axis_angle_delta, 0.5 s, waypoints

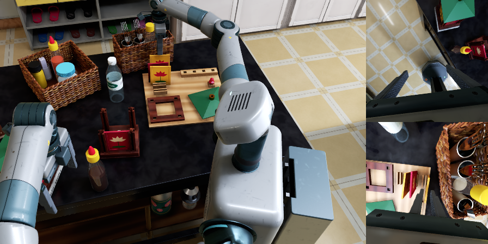R 452 -822 153, 0 0 -100, 29 -96 0, 22. L 514 95 378, 0 0 -100, 0 -100 0, 128. Base. Camera 152 528 1188, 8 -66 -75, -99 -17 4

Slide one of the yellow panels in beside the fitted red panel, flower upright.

right position: 0.1 0.1 -4.7
left rotation: -0.66 -0.74 0.13 0.1
base: 0.0 0.0 0.0
